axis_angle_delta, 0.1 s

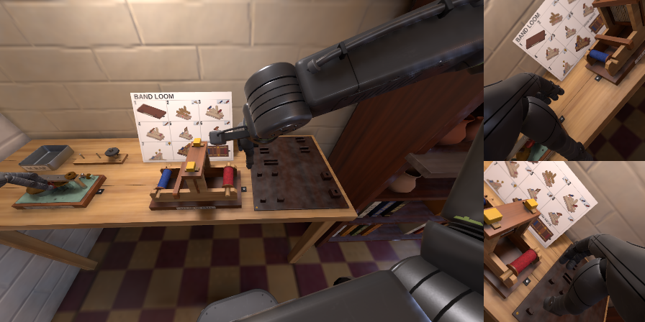R 400 -98 271, 0 0 -100, 100 -4 0, 50, tips 13 8 104, 20 70 106, 5 70 105, -8 34 55, -18 33 50. L 401 381 237, 0 0 -100, -91 42 0, 81, tips 13 10 103, 18 -89 104, 3 -90 105, -11 -90 102, -24 -88 86. Base. Head -14 46. Camera 130 -19 541, 67 -17 -72, -25 -97 0

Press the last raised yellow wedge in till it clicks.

done
